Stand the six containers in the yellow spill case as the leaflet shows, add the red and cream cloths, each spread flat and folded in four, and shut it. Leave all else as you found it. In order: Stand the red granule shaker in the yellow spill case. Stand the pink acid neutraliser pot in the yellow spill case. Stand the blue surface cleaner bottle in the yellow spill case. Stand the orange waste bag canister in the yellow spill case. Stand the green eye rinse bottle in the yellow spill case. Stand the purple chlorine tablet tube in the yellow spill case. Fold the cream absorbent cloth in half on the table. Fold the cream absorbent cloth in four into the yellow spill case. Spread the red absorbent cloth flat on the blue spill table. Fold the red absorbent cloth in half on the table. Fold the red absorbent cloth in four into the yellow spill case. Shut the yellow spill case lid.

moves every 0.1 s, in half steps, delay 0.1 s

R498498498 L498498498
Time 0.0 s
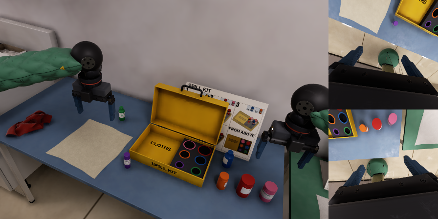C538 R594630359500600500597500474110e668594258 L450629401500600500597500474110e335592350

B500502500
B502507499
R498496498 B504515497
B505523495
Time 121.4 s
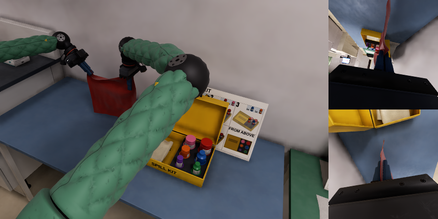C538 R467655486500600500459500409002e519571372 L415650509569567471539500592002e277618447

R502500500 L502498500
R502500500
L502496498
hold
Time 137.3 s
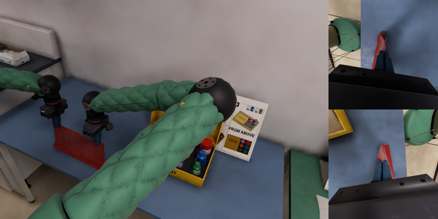C538 R440689426495599491457490410002e535582362 L387689451496599490543511590002e265614442

R528538558487500507500 L530538558487500507500
R528546554487500507500 L528546554487500509500
R526552549483500508500e484564534 L526550549483500508500
R525552545481500510500 L523550545481500510500
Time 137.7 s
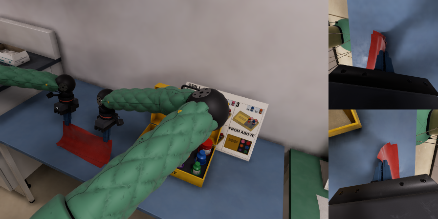C538 R445699438490597480458477412002e534594367 L393699464490597479542523588002e277619447

R521552543480500512500 L521552543481500510500e575528527
R523554541479500512500 L523554543479500510500
R522552539479500510500 L522550539481500510500
R518546536481500510500 L518548534481500510500
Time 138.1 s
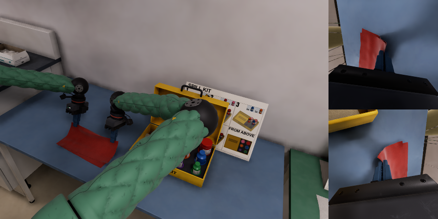C538 R450710447482592464460460417002e530608374 L397710473483592464539539583002e291625452

R515538530483498508500 L515536530483500510500
R512530521487500507518 L512528521485500508518
R507516509492500503500 L507514511
hold
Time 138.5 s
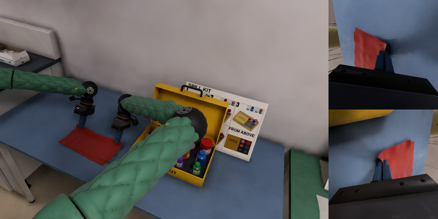C538 R452718453478587455463450422015e526617378 L399718478479586455537550578004e300630454

hold
hold
L502498498
hold
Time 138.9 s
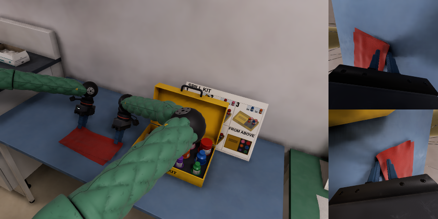C538 R452717453478587455463450422020e525617378 L399717478479587455537550578020e300630454

hold
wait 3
R502494498
R502494496
hold
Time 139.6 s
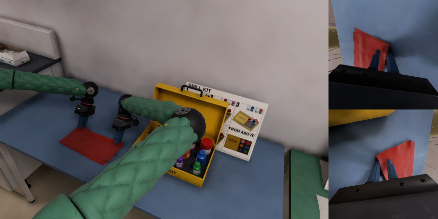C538 R452717453478587455463450422020e525617378 L399717478479587455537550578020e300630454

hold
hold
R503480506515498494524 L507478507513502493524
R507464511525492489500 L512464518524508487500
